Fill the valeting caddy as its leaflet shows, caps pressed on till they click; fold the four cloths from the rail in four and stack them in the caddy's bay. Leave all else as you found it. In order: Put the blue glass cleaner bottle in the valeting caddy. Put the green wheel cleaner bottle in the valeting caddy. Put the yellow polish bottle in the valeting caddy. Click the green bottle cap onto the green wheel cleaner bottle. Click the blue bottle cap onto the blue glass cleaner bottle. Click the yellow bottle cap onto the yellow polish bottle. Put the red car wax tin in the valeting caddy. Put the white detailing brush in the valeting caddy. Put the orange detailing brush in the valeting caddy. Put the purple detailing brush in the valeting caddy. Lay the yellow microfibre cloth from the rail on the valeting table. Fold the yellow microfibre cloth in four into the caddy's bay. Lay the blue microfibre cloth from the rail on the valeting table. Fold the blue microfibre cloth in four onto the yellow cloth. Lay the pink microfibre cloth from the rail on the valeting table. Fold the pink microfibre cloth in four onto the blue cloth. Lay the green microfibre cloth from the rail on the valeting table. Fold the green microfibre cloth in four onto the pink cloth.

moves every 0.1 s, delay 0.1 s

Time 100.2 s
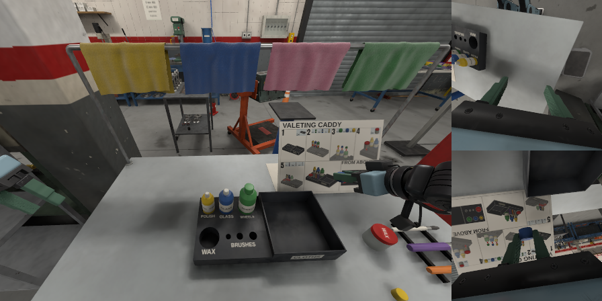C538 R588585330484565575402500479025e648548231 L398582302537593502407538496075e357547227

hold
hold
hold
R495500500
R488499500500499500500
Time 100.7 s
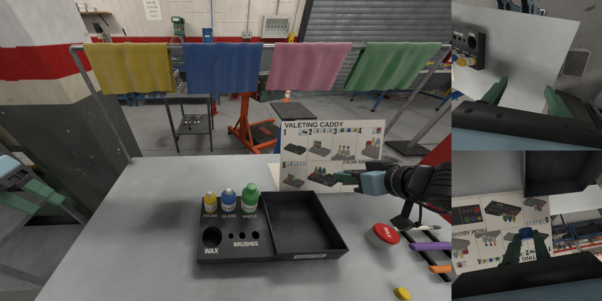C538 R588585330484565575402500479025e648548231 L398582302537593502407537496075e357547227

R478499500500498500500
R469499500500497500500
R461499500500496500500
R455498499500496500500
R453497499500496500500
